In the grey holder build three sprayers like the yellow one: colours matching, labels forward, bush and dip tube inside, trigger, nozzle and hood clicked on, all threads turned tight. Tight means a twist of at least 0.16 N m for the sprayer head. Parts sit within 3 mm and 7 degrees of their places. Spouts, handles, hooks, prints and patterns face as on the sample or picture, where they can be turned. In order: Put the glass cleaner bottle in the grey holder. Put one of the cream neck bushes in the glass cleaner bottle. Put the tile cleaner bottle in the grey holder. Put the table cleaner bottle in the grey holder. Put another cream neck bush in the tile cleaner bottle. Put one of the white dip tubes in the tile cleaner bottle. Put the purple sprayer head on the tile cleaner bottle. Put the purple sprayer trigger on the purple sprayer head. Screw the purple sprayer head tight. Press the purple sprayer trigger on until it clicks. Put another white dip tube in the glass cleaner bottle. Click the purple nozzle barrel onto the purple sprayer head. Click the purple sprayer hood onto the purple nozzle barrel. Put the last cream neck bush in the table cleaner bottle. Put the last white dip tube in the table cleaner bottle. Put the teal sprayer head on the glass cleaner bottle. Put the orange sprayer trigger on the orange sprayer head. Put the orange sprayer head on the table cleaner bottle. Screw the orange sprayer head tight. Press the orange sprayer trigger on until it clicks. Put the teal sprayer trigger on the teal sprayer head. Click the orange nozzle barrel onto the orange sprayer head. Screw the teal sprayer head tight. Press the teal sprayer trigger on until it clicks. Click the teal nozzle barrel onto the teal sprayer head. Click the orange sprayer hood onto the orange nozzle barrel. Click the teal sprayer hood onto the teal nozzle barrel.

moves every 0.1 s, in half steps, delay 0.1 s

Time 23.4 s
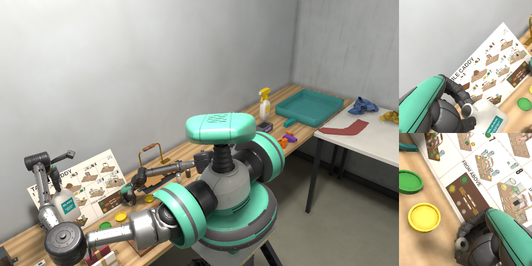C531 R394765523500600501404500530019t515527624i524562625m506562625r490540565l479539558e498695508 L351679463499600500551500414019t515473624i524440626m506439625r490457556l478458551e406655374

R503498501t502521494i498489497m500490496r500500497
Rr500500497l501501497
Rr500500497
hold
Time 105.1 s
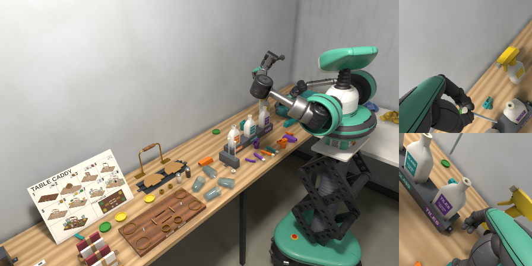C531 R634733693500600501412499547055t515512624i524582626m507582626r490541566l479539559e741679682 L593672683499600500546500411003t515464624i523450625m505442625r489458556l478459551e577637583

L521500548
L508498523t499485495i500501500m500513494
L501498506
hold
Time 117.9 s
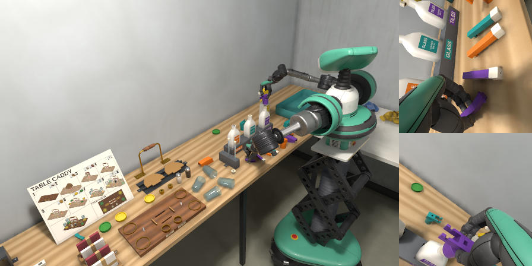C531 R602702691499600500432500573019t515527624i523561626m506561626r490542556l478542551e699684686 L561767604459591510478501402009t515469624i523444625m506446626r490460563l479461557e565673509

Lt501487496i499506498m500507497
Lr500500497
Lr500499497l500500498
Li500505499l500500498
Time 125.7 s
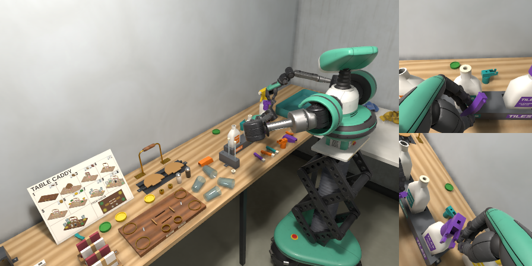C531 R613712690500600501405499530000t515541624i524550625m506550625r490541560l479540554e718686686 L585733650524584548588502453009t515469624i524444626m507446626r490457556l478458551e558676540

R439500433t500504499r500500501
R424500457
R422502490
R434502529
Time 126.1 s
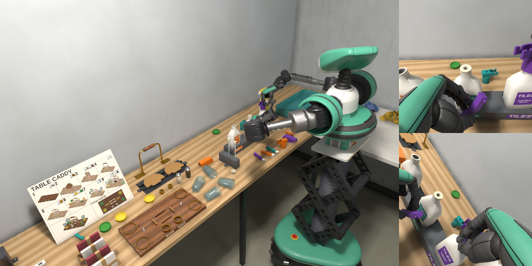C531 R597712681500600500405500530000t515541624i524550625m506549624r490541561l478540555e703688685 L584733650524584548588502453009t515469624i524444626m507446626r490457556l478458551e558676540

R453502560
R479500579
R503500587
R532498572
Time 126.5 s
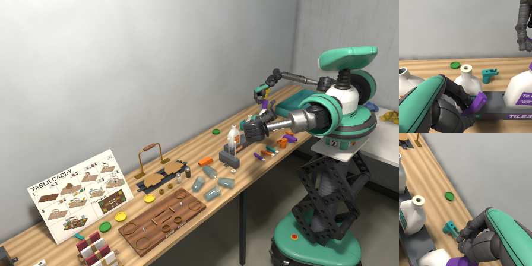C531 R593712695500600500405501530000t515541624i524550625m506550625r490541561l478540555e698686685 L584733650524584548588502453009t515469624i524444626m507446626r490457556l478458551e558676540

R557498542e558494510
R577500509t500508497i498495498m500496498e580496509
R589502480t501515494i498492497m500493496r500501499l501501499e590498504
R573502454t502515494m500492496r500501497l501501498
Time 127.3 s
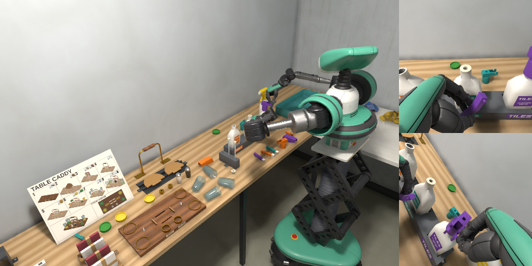C531 R608712684500600500405500530000t516543624i524549625m507548624r490543557l478542552e715687686 L585733650524584548588502453009t515469624i524444626m507446626r490457556l478458551e558676540

R422500465
R422502494m499495497
R436500532
R458500566t501511496i498494498m499496498r499501499l500500499
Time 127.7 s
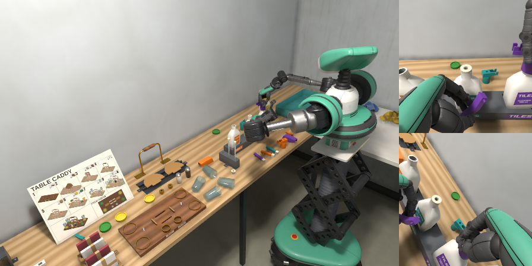C531 R595713683500600500405500530000t516543624i524549625m507548624r490543556l478542551e700688684 L584733650524584548588502453009t515469624i524444626m507446626r490457556l478458551e558676540

R479500588t500502499i499499500m499500500r499501498l500501498
R509500584t500501499m499501500r500500501l500500501
R541500564t500501499i499499499r500499503l501499503e540490510
R565500533i500496499m499499500r500498504l501498504
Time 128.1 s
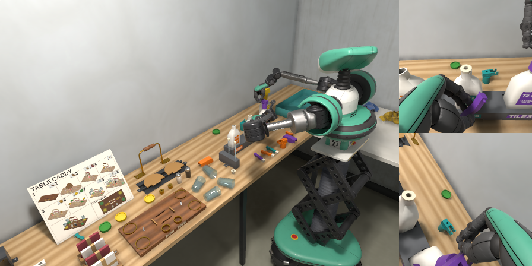C531 R595713699500600500405500530000t516543623i524551626m506550625r490543557l478542551e700686685 L584733650524584548588502453009t515469624i524444626m507446626r490457556l478458551e558676540

R582500501t501507497i499496498m499497498
R580500471t500502499i500499499m500499499r500499500l501500500 Lt502487497
R566502446t501503499i499498499m500498499r500500501l500500501
R538502436t501500500i499499500m501500500
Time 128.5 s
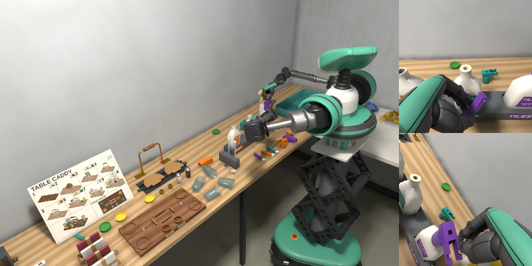C531 R611713696499600501405499530000t516543623i525551625m505550624r490542559l479541553e717686686 L585733650524584548588502453009t516469625i524443626m507446626r490457556l478458551e558676540

R503500435r500500501
R478500446
R466500457m500499500
R468500470i500499499
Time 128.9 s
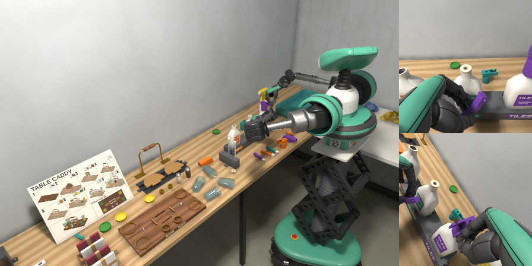C531 R609713684500600500405500530000t516542623i524550626m506549625r490542560l478540554e714688686 L585733650524584548588502453009t516469625i524443626m507446626r490457556l478458551e558676540

R473500480
R483500489r500500501
R493500495
hold
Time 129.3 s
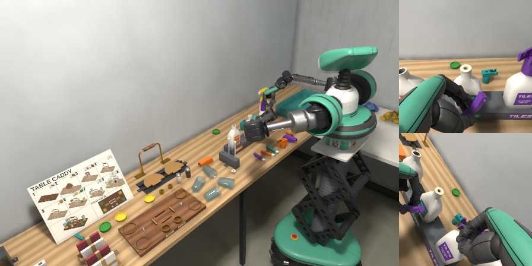C531 R606713681500600500405500530000t516541623i524550625m506548625r490542560l478540555e710689685 L585733650524584548588502453009t516469625i524443626m507446626r490457556l478458551e558676540

Ri499498500
hold
R505494504t500499500i500501500m500503500l501500501 L502496504504496500500
R515482510t500488501i501513501m501515502r500500502l501500502 L507490510512488498500
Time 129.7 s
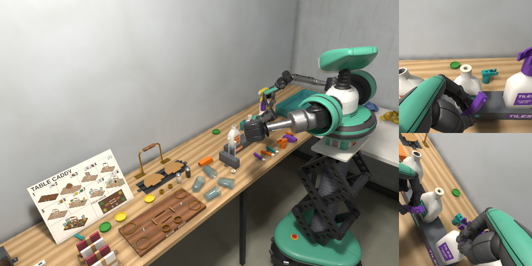C531 R606712682500600500405500530000t516541623i524551626m506550625r490542561l478540555e710688685 L585733650523583551589503455009t516469625i524443626m507446626r490457556l478458551e558677540

R514466522t500474501i502526501m501523501r500498504l500500502 L516484521521480498500
R503454535t500472501i500528500m500526501r500499504 L524476532532470496500t500487496
R493454538t499480500i499520499m500521499r500499503l500500502 L528468539542462498500t500486496
R486462533i498510498r500500502e482478505 L531466545547458500500e526556570
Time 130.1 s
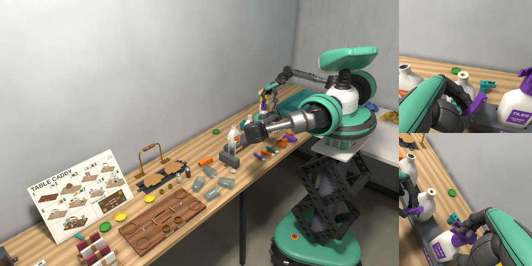C531 R607705687500600500405500530048t515514625i525578626m506577626r490540565l478540557e710685687 L589728657513570570596508473009t516469625i524443626m507446626r490457556l478458551e560684546

R486476521i499504499 L531466549547458502500t500484495i499506498m499509496e539564581
R494490510l500499501 L533468553541462505500t501483494i499507497m498510495e554578580
L531478549531470504500t501482494e557578565
L523488542517484502500e549560544
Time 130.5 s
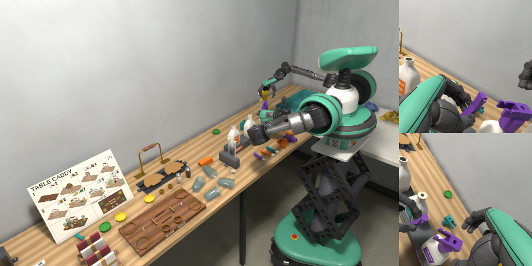C531 R605702690500600500405500530056t515511624i524582625m506582625r490540566l478540559e708683687 L594720668491547588599514503008t515468624i524443626m506446626r490457556l478458551e570699562

Rl501500501 L512494530507494501500t501485495i499506498m500509496e531534524
Rl501500501 Lt501488496i499505498m500507496e514514509
L501498502
Lm500508496
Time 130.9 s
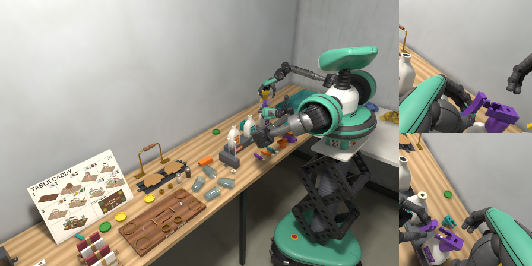C531 R605702690500600500405500530057t515511624i524582625m506582625r490540566l479539560e708683687 L596720672489544589599514506009t515469624i524444625m505446626r490457556l478458551e574704565

Li499504499m500507497
hold
L500500500
hold
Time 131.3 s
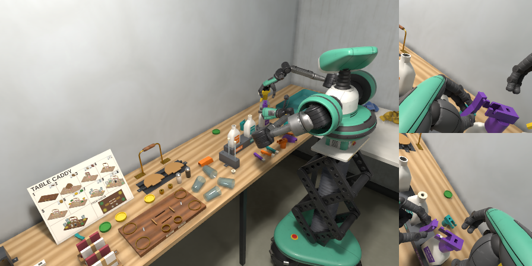C531 R605702690500600500405500530057t515511624i524582625m506582625r490540566l479539560e708683687 L596720672489544589599514506009t515468624i524443626m506445626r490457556l478458551e574704565

hold
L505502504502494504500
L509504509504490507500e526522518
L511504512e527524513
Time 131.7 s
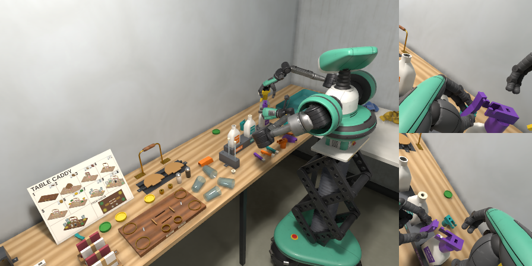C531 R605702690500600500405500530057t515511624i524582625m506582625r490540566l479539560e708683687 L596720673484542589598516509009t515468624i524443626m506445626r490457556l478458551e577706567

L508502511e519518506
L506500508
L505500502502504499500
L499498503502514499500
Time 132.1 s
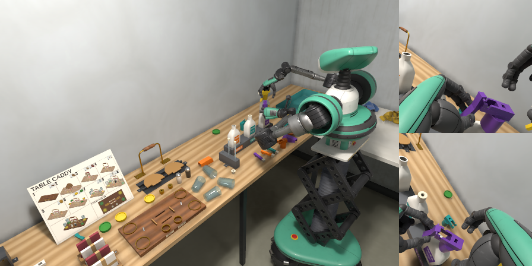C531 R605702690500600500405500530057t515511624i524582625m506582625r490540566l479539560e708683687 L598720675484542590598517509009t515468624i524443626m506445626r490457556l478458551e579708568

L495498503500526500500
L493498504500532500500
L491500505500534500500t500487496i499506498m500508496
L492500511500532500500
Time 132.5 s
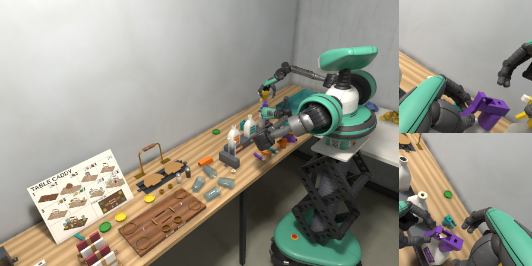C531 R605702690500600500405500530057t515511624i524582625m506582625r490540566l479539560e708683687 L597720676503542591598517489009t515468624i524443626m506445626r490457556l478458551e573704560

L495500516500528500500t500486496e476472481
L500500516500516500500t500484495i499507497m499510495
L502504512t500486496i499506498m499509496
L502510508t500487496i499504498m499508496
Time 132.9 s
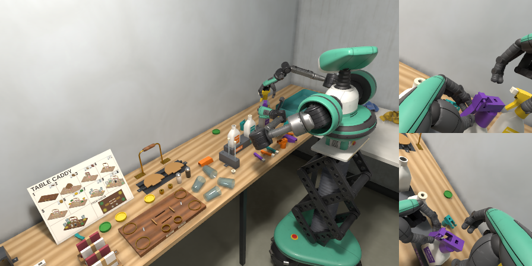C531 R605702690500600500405500530057t515511624i524582625m506582625r490540566l479539560e708683687 L597721679515542590596517476009t515468624i524444625m507446626r490457556l478458551e570701559

L501512502i499504499
L500512500
L500510500
L500506500
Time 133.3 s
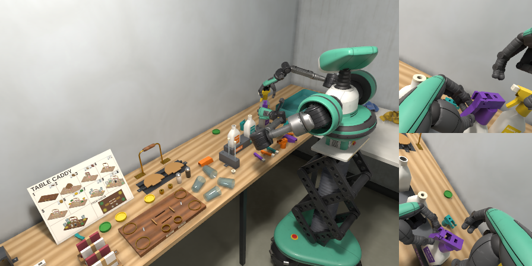C531 R605702690500600500405500530057t515511624i524582625m506582625r490540566l479539560e708683687 L597723680515542590596517476009t515468624i524443626m507445626r490457556l478458551e571702559

hold
hold
R492516502500496500500t500505500i500495500m500495500 Lt500494498i500502499m499504498
R484532504501494502500 Lt499500500i500501500m500501500
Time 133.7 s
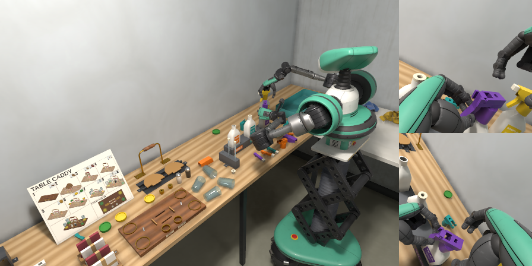C531 R605703690500600500404500529055t515511624i524581625m506582625r490540566l479539560e708683687 L597723680515542590596517476009t515469624i524443626m507445626r490457556l478458551e571702559

R484544504501492502500t500505500i500495500m500495500 Lt500501500i500499500m500499500
R487544505t500504500i500495500m500495500 L500500496t500501500i500498500m500498500
R493542504500496500500t500504500m500495500 L497492481t500502500i500497500m500498500
R498532501t500504500i500496500m500495500 L494482464t500503500i500497500m500497500
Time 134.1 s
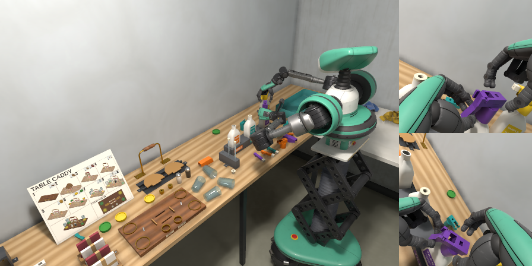C531 R602712691499600500403499525042t515517624i524575625m506575625r490540566l479539560e707687686 L597723678515542590596517476013t515471624i524441626m507443626r490457556l478458551e571702557

R502518499t500504500i500496500m500495500 L493478458t500508500i500490500m500488499r500501502l500501503
Rt500504500i500496500m500495500 L493480461i500490500m500488499r500502506
R500498500t500504500i500496500m500495500 L495488478t500503500l501502506e488486482
Rt500505500i500496500m500495500 L498496492t500499500i500497500r500501503l500501503e493490495
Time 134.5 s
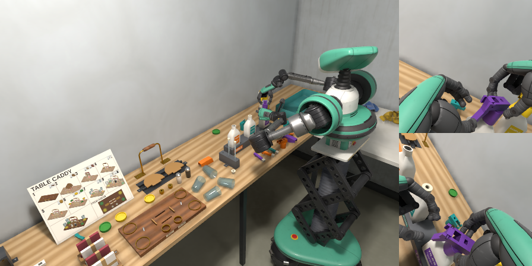C531 R602714691499600501403499524032t515522625i524570625m506568625r490540566l479539560e708688685 L596719670515542590596517477031t515478624i524431626m507432625r490459561l478460554e568700551

Rt500505500i500496500m500495500 Lr500500502l500500503e498498501
Rt500505500i500496500m500495500 Lr500500502l500500502
Rt500505500i500496500m500495500
Rt500505500i500496500m500498500 Lr500500502
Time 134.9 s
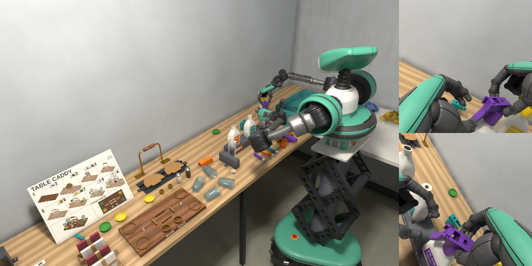C531 R602714691499600500403499525023t515527625i524565625m506563626r490540566l479539560e708688685 L596720671515542590596517477030t515476624i524430626m507431625r490459563l478460558e568700551

Rt500500499i500496500m500501500 Lr500500502l501500501
Rt500500499i500498500 Lr500500502
Rt501512497i499496499m500493498r500500499l500500499
Rt502524493i499492497m499488495r500500497l500500497 Ll500501501
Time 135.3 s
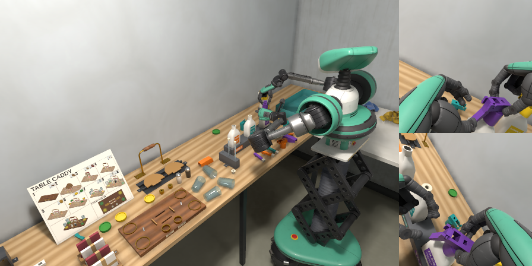C531 R602714691499600500403499525021t515527624i524563625m506563625r490540566l479539559e708688685 L596719671515542590596517476030t515476624i524430626m507431625r490460566l479460559e568700551

Rt503531489i498488495m499485494
Ri498487495r500500497
Rt502528490r500500497l501501498
Rl501501498
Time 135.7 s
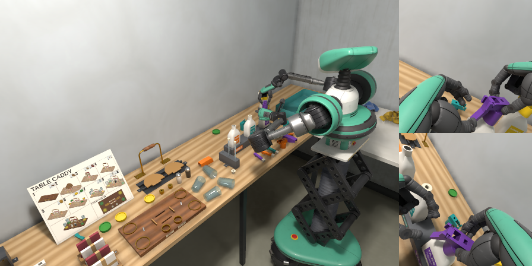C531 R602714691499600500403499525018t515529624i523563625m506562625r490540562l479540556e708688685 L596719671515542590596517476030t515476624i524430626m507431625r490460566l478461560e568700551

Rr500500497l501501498
Rr500500497l500500498
hold
Rr500501497l500500498
hold
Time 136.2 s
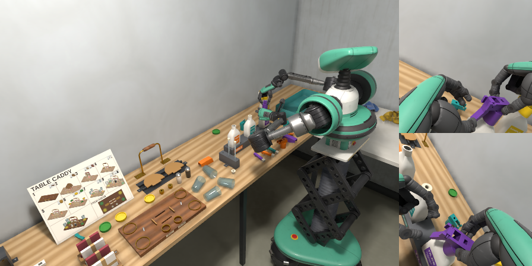C531 R602714691499600500403499525018t515529624i523563625m506562625r490541558l479541553e708688685 L596719671515542590596517476030t515476624i524430626m507431625r490460566l478461560e568700551

hold
R501498497r500501499l500501499
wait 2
Rm499486493r499501499l500501499
hold
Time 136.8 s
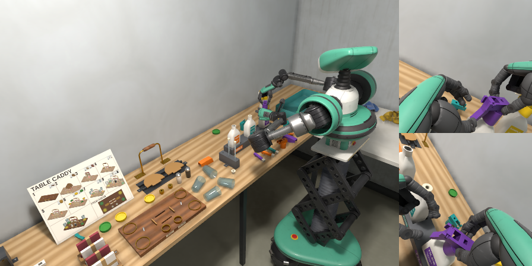C531 R602714691499600501403499525018t515530624i523563625m506562625r490542557l478542552e708688685 L596719671515542590596517476030t515476624i524430626m507431625r490460566l478461560e567700551

R500498500500510500500
R500498500500530500500
R499500498500544500500
R501500497500548500500
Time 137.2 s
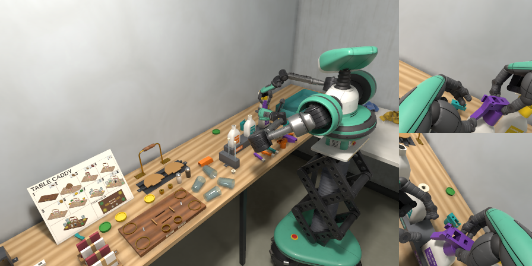C531 R602714691499600500407499538018t515530624i523563625m505563625r490542556l478542551e707688685 L596720671515542590596517476030t515476624i524430626m507431625r490460566l478461560e568700551

R502500499500548500500
R502500499500548500500
R502498499502542499500e477496499
R502500499502530499500t508527490m500483493r500501500
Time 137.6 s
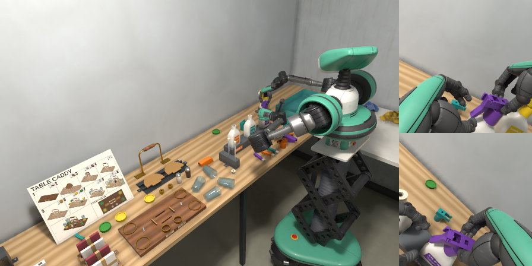C531 R602714691499600500426499567018t510530624i523562624m505564626r490542556l478542551e703689685 L596719671515542590596517476030t515476624i524430626m507431625r490460566l478461560e568700551

R502500499500524500500
R502500499499522498500
R502500499499518498500t511527490i499490497m499482492
R500500500500512500500
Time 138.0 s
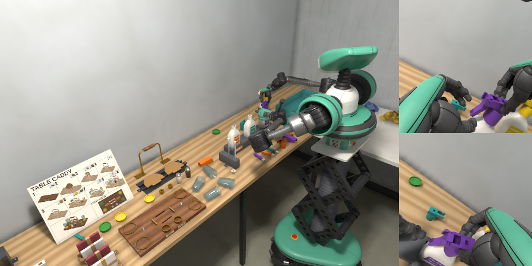C531 R602714691499600501438499579018t510530624i523561624m507565626r490543556l478542551e700689684 L596720671515542590596517476030t515476624i524430626m507431625r490460566l478461560e568700551

R501500497500508500500
R502500499500508500500
R502500499500508500500t512528489m497481491
R502500499499508498500
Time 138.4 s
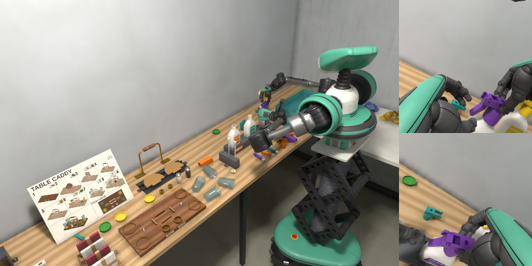C531 R602714691499600501443499582018t510530624i524561625m508565626r490543556l478542551e699689684 L596720671515542590596517476030t515476624i524430626m507431625r490460566l478461560e568700551

R502500499499508498500t513528489
R502500499500510500500
R502500499500510500500
R502500499500508500500t514528489
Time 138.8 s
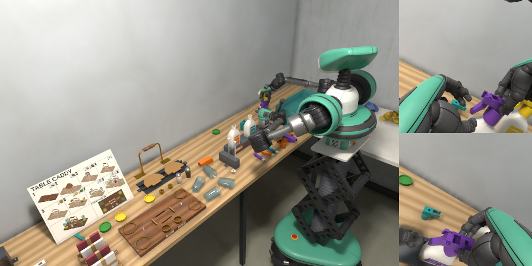C531 R602714691499600501447499585018t511530624i524561625m506565626r490543556l478542551e697690683 L596720671515542590596517476030t515476624i524430626m507431625r490460566l478461560e568700551

R500500500500508500500
R500500500500508500500
R499500498500508500500
R501500497500508500500
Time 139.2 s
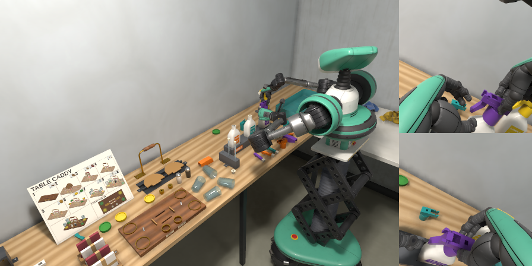C531 R602714691499600501451499587018t513529624i524561625m506564625r490543556l478542551e696690683 L596719671515542590596517476030t515476624i524430626m507431625r490460566l478461560e568700551

R502498499500510500500t513529489i497489496
R500500500500500500500
hold
hold
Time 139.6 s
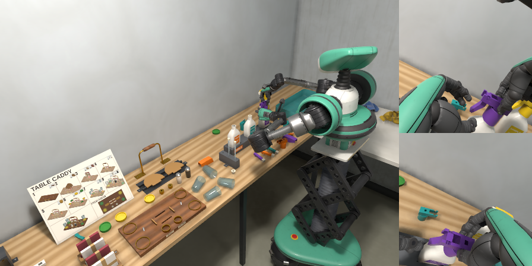C531 R602714691499600501452499588018t512529624i523561625m506564625r490543556l478542551e696690683 L596720671515542590596517476030t515476624i524430626m507431625r490460566l478461560e568700551

hold
Rt514529489
Rt514527489i499490496m500482492
Rt507514497i499495499m500491497
R502498499t499500500i499500500m499500500
Rt499499500i500501500m499501500
Rt500499500i500501500m499502500
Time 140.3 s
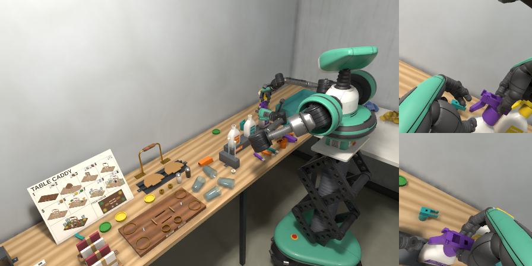C531 R602714691499600501452499588021t511528625i522562625m506565626r490543556l478542551e696690683 L596719671515542590596517476030t515476624i524430626m507431625r490460566l478461560e568700551

Rt502498500i500502500m500502500
Rt501497500i500503500m499503500
Rt502494499i500507500m500506499r500500503l500500502
Rt502496500i501506500m500504499r500499504l501498505
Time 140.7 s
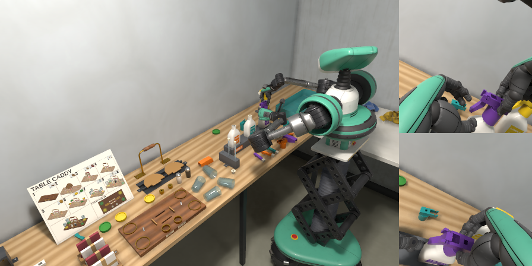C531 R602714691499600501452499588028t512524624i523566625m506570626r490543557l478542551e696690683 L596719671515542590596517476030t515476624i524430626m507431625r490460566l478461560e568700551

Rt502498500r500496505l501497506
Rm500499500r500498505l500498503
Rr500500504l500500502
Rr500501503l500500502
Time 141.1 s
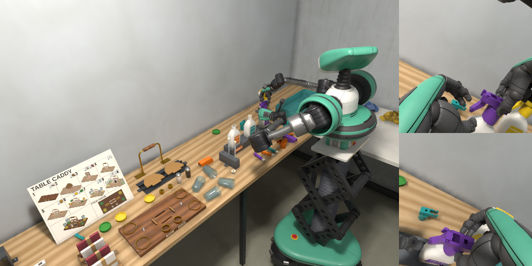C531 R602714691499600501453499588033t514522624i524570625m506571625r490540563l478540556e696690683 L596719671515542590596517476030t515476624i524430626m507431625r490460566l478461560e568700551

R500488500r500500502
R500468500r500500502
R486462499500492500500l501500501
R464472497500480500500r500500501
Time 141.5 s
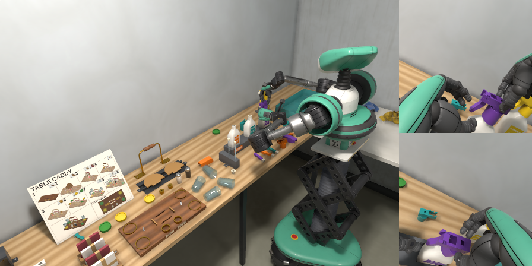C531 R600709691499600501449499586033t514522624i524570625m506571625r490541565l478540559e694688683 L596719671515542590596517476030t515476624i524430626m507431625r490460566l478461560e568699551

R452488496500474500500
R452502496500476500500l500499501
R467518497500482500500
R486528499
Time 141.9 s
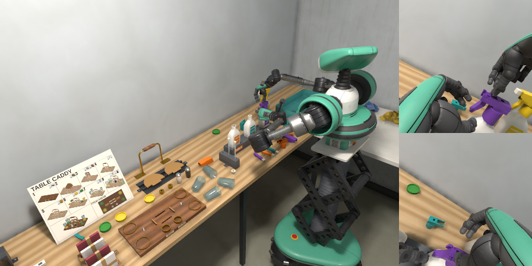C531 R592709690499600501436499577034t514521624i524570625m506571625r490541566l478539560e689687682 L596719670515542590596517477030t515476624i524430626m507431625r490460566l478461560e568700551

R498536501t501501500
R503548501
R502554504
Rt501500501
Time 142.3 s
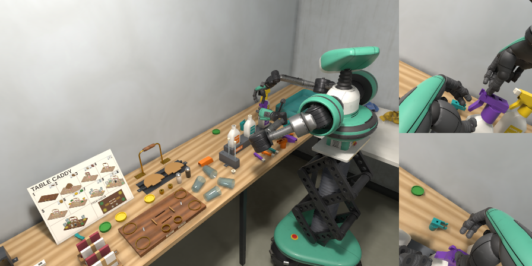C531 R592710689498600500436499577031t515524623i524570625m506571625r490541566l478539560e689688682 L597719670515542590596517477030t515476624i524430626m507431625r490460566l478461560e568699551

R500540509
R500522509t501498502
R499504507
R500490504t500499502e503490505
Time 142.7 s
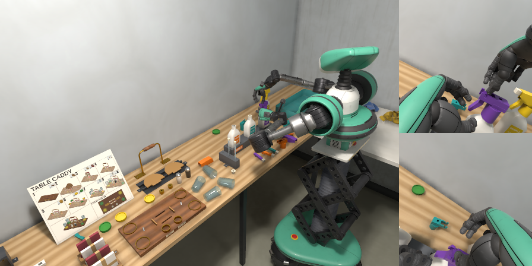C531 R592709690500600499436501577034t516522625i524570625m506571625r490541566l478539560e688687682 L596720671515542590596517476030t515476624i524430626m507431625r490460566l478461560e568700551

R501486502t500500501
R503486501
Rt500500499
hold
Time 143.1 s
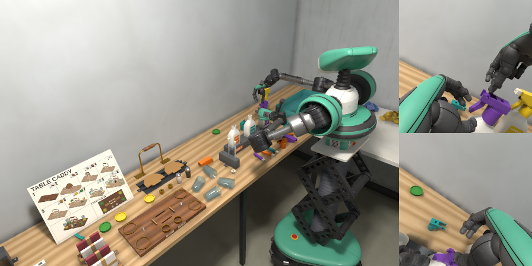C531 R592707690500600501436499577033t516522625i524570625m506571625r490541566l478539560e689686683 L596719670515542590596517476030t515476624i524430626m507431625r490460566l478461560e567700551

hold
Rt499500500
hold
R502502499
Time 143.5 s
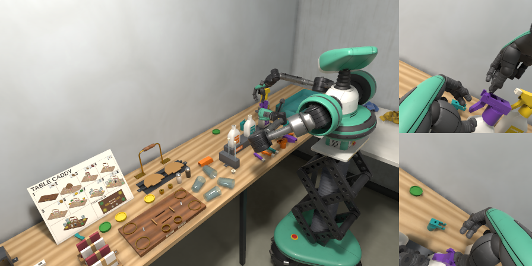C531 R592707690499600501436499577033t515522624i524570625m506571625r490541566l478539560e689686683 L596719671515542590596517476030t515476624i524430626m507431625r490460566l478461560e567700551

hold
R500500500
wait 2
Rt500497500i500504500m501504500 L488488486494510501500t500503500i500497500m500497500
R501498497500498500500t500494500i500507500m501507500 L476476472488522504500t500508500i500492500m500492500
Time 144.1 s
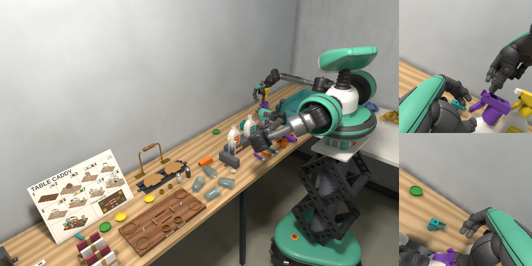C531 R592708690499600501436499577033t515522625i524570625m506571625r490541566l478539560e689686683 L596719670515542589596517476030t515476624i524430626m507431625r490460566l478461560e566698549

R506488486500494500500 L457458453480538506500
R509478470502486499500m500503500 L450448441475548509500e461386398
R516476449502478499500 L451444438476548511500e475384402
R521482434502472499500 L457450446479544511500e490398422
